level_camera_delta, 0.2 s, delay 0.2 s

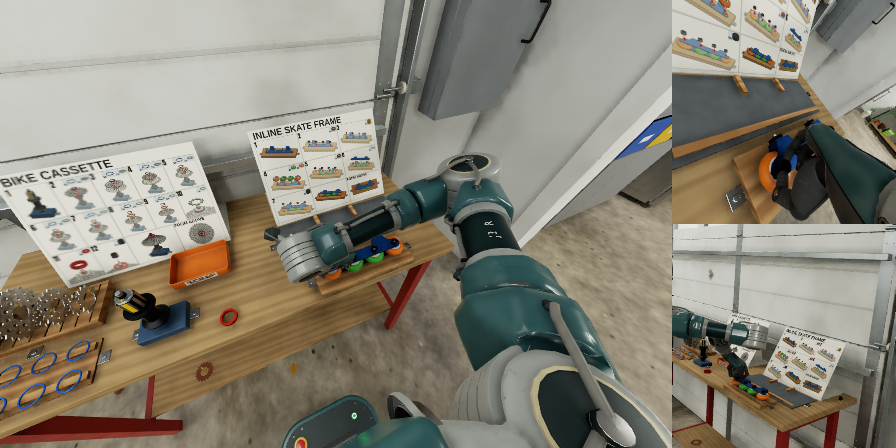R -13 522 315, 0 100 2, 57 -1 82, 7, tips 17 32 106, 18 61 108, 6 45 62, -10 43 56, -22 42 51. Base. Head -23 48. Camera 570, 0 74 67, 100 0 0

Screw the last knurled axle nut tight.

R500500501499485499493t501501499i501498499m500500500r500499500l501500500 E501500
